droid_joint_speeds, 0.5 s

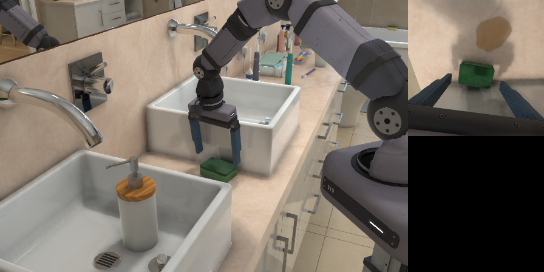R joints 69 50 86 -14 44 -92, 193 -478 911, -15 -9 -98, 55 -83 -1, 119. Torso joints 891. Camera 595 471 1473, -32 -84 -44, -93 36 -1

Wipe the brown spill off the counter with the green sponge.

[0.01, 0.04, 0.02, -0.02, -0.07, -0.07, 0.11, 0.000]
